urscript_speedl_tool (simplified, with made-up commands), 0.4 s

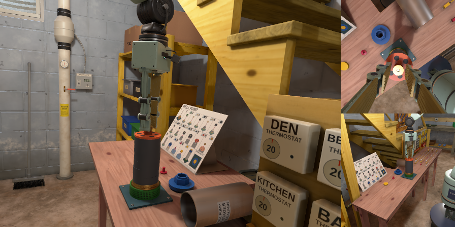R -61 136 681, 0 100 0, -33 0 -94, 39. Camera 386, 1 15 99, 100 -7 0

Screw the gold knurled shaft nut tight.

speedl(in_tool([0.002, -0.001, 0.001, 0.00, 0.01, -1.55]), a=5)
rq_move(198)
